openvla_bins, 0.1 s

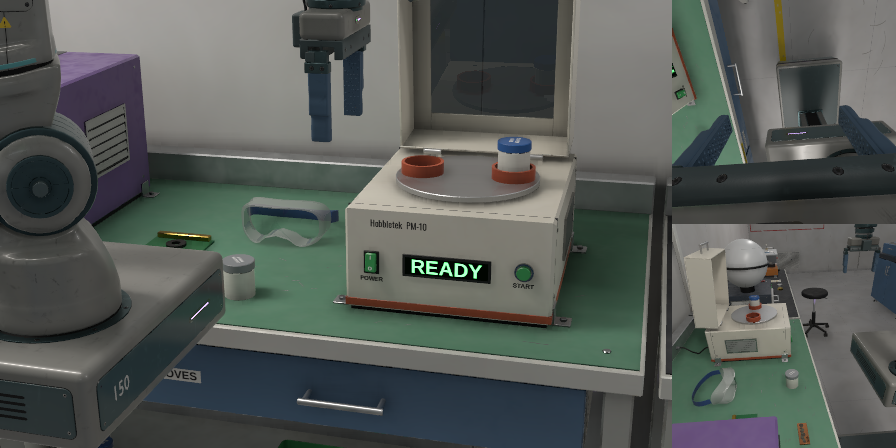R 2 -118 1153, 2 94 33, -29 32 -90, 110. Camera 1441, -2 -94 -33

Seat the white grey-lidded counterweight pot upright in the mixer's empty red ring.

128 128 128 128 128 128 255
